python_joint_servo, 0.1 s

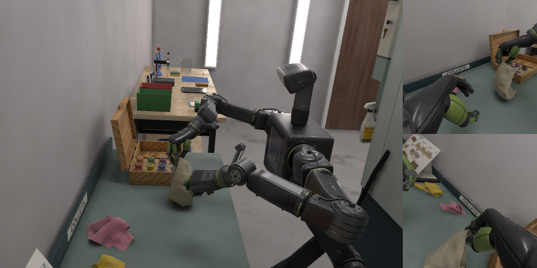R joints 96 31 -83 116 -122 69 -110, 477 17 201, 13 20 -97, 90 39 21, 0, tips 14 38 125, 25 48 125, 6 50 125, -10 43 56, -22 42 51. L joints 82 91 -71 130 -79 43 -145, 393 227 202, 2 -55 -84, -97 21 -15, 40, tips 15 -19 125, 24 -74 125, 6 -75 125, -10 -40 66, -22 -39 59. Torso joints 397. Base. Camera 484 1286 792, -7 -93 -35, -100 5 7
right.servo_j([1.681, 0.546, -1.447, 2.023, -2.129, 1.196, -1.927])
right.gripper.move(0.000)
right.move_thumb(0.014, 0.038, 0.125)
right.move_index(0.025, 0.048, 0.125)
right.move_middle(0.006, 0.050, 0.125)
right.move_ring(-0.010, 0.043, 0.056)
right.move_little(-0.022, 0.042, 0.051)
left.servo_j([1.427, 1.581, -1.242, 2.270, -1.384, 0.758, -2.526])
left.gripper.move(0.040)
left.move_thumb(0.015, -0.019, 0.125)
left.move_index(0.024, -0.074, 0.125)
left.move_middle(0.006, -0.075, 0.125)
left.move_ring(-0.010, -0.040, 0.066)
left.move_little(-0.022, -0.039, 0.059)
torso.move(0.397)
base.move(0.000, 0.000, 0.000)

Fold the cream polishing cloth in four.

right.servo_j([1.647, 0.489, -1.472, 1.985, -2.180, 1.171, -1.918])
right.move_thumb(0.019, 0.072, 0.108)
right.move_index(0.018, 0.032, 0.117)
right.move_middle(0.005, 0.034, 0.116)
right.move_ring(-0.010, 0.043, 0.055)
right.move_little(-0.021, 0.042, 0.051)
left.servo_j([1.399, 1.609, -1.261, 2.280, -1.415, 0.730, -2.566])
left.gripper.move(0.041)
left.move_middle(0.006, -0.074, 0.126)
left.move_little(-0.021, -0.040, 0.058)
